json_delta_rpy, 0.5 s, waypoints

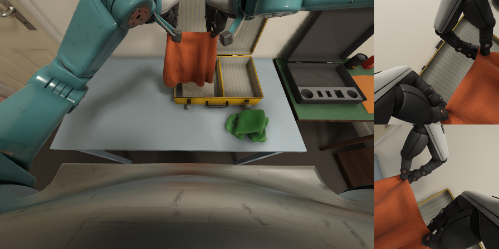R 554 -73 323, 41 0 -91, 77 53 35, 0, tips 19 35 125, 22 53 126, 4 48 126. L 554 53 322, 41 0 -91, -86 33 -38, 0, tips 15 -40 125, 21 -52 126, 4 -50 125. Base. Head 1 66. Camera 130 1 554, 41 0 -91, 1 -100 0

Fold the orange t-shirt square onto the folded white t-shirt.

{"right": {"position": {"x": 51.6, "y": -21.8, "z": -1.5}, "rotation": {"roll": 0.0, "pitch": -2.7, "yaw": 0.7}, "thumb": {"thumb_x": -1.9, "thumb_y": 15.5, "thumb_z": -5.1}, "index": {"index_x": -1.7, "index_y": -12.0, "index_z": -4.9}, "middle": {"middle_x": 0.8, "middle_y": -6.1, "middle_z": -3.4}}, "left": {"position": {"x": 50.5, "y": -21.7, "z": -1.0}, "rotation": {"roll": 0.1, "pitch": -2.8, "yaw": 0.4}, "thumb": {"thumb_x": 1.3, "thumb_y": -15.5, "thumb_z": -5.7}, "index": {"index_x": -1.2, "index_y": 12.1, "index_z": -4.1}, "middle": {"middle_x": 0.3, "middle_y": 4.2, "middle_z": -2.1}}, "base": {"forward": 0.0, "left": 0.1, "turn_left": 0.0}}
